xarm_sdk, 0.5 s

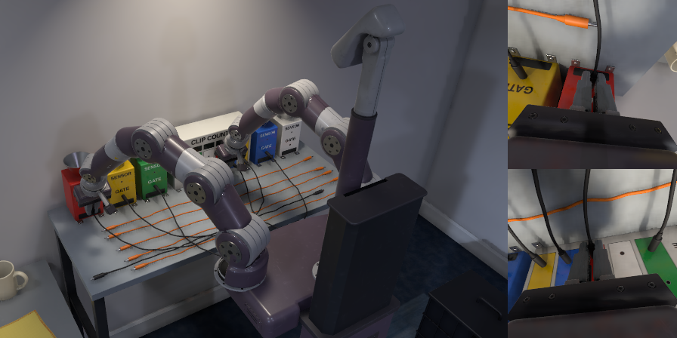R 569 -72 854, 40 0 -92, 0 100 -1, 11. L 569 394 855, 41 -1 -91, 0 100 -1, 10. Base. Camera -716 739 1907, 66 -48 -57, -55 -83 7
right.set_servo_cartesian([569.3, -72.3, 853.9, -179.7, 23.4, -179.7])
right.set_gripper_position(97)
left.set_servo_cartesian([568.7, 393.6, 855.1, -179.3, 24.0, -179.6])
left.set_gripper_position(94)
base.move(0.0, 0.0, 0.0)

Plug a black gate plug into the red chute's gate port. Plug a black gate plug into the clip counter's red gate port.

right.set_servo_cartesian([580.1, -72.2, 855.0, -179.9, 24.4, -179.7])
right.set_gripper_position(4)
left.set_servo_cartesian([579.2, 393.7, 855.9, -179.5, 24.9, -179.7])
left.set_gripper_position(2)
